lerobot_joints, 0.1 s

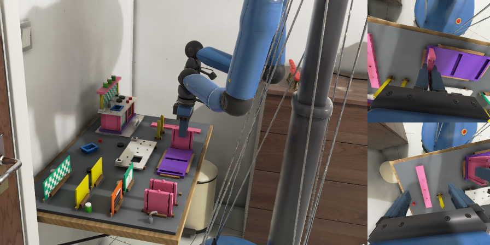R joints 10 -17 119 0 -102 -10, 327 -259 916, 0 0 -100, 0 100 0, 94. L joints -53 4 87 -1 -89 54, 318 -90 851, 3 -1 -100, -1 100 -1, 11. Torso joints 801. Base. Camera 76 1354 1536, 15 -90 -40, -98 -19 7
{"right_j1.pos": 10.0, "right_j2.pos": -16.5, "right_j3.pos": 119.0, "right_j4.pos": 0.0, "right_j5.pos": -102.5, "right_j6.pos": -10.0, "right_grip.pos": 100, "left_j1.pos": -52.8, "left_j2.pos": 4.3, "left_j3.pos": 86.7, "left_j4.pos": -1.3, "left_j5.pos": -89.4, "left_j6.pos": 53.7, "left_grip.pos": 12, "t1.pos": 801.3, "forward.pos": 0.0, "left.pos": 0.0, "turn_left.pos": 0.0}

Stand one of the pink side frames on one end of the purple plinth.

{"right_j1.pos": 10.0, "right_j2.pos": -16.6, "right_j3.pos": 119.0, "right_j4.pos": 0.0, "right_j5.pos": -102.5, "right_j6.pos": -10.0, "right_grip.pos": 100, "left_j1.pos": -52.1, "left_j2.pos": 5.1, "left_j3.pos": 84.7, "left_j4.pos": -0.3, "left_j5.pos": -89.3, "left_j6.pos": 53.0, "left_grip.pos": 0, "t1.pos": 801.2, "forward.pos": -0.1, "left.pos": 0.0, "turn_left.pos": 0.0}
